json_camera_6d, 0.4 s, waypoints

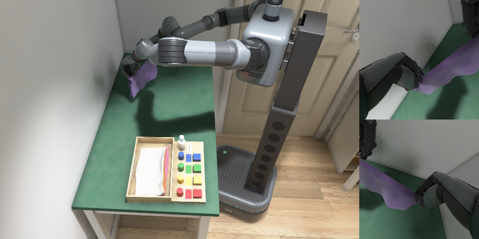R -142 -350 1531, 0 70 71, -88 -34 34, 0, tips 17 46 121, 25 58 124, 6 57 124, -13 53 121. L -234 -231 1417, 0 69 72, 87 36 -34, 0, tips 17 -46 120, 25 -59 124, 6 -58 123, -13 -55 121. Base. Camera 1051, 0 -69 -72
{"right": {"position": [-0.142, -0.350, 1.531], "rotation": [-0.476, 0.625, -0.619, -0.880, -0.335, 0.337], "gripper": 0.000, "thumb": [0.017, 0.046, 0.121], "index": [0.025, 0.058, 0.124], "middle": [0.006, 0.057, 0.124], "ring": [-0.013, 0.053, 0.121]}, "left": {"position": [-0.234, -0.231, 1.417], "rotation": [0.494, -0.627, 0.602, 0.869, 0.356, -0.343], "gripper": 0.000, "thumb": [0.017, -0.046, 0.120], "index": [0.025, -0.059, 0.124], "middle": [0.006, -0.058, 0.123], "ring": [-0.013, -0.055, 0.121]}, "base": [0.000, 0.000, 0.000]}

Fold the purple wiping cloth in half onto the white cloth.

{"right": {"position": [-0.129, -0.327, 1.509], "rotation": [-0.540, 0.599, -0.591, -0.842, -0.378, 0.385], "gripper": 0.000, "thumb": [0.021, 0.069, 0.108], "index": [0.023, 0.040, 0.117], "middle": [0.006, 0.047, 0.119], "ring": [-0.013, 0.054, 0.121]}, "left": {"position": [-0.234, -0.215, 1.402], "rotation": [0.548, -0.606, 0.576, 0.837, 0.390, -0.385], "gripper": 0.000, "thumb": [0.022, -0.069, 0.108], "index": [0.023, -0.041, 0.116], "middle": [0.006, -0.049, 0.120], "ring": [-0.013, -0.054, 0.121]}, "base": [0.000, 0.000, 0.000]}
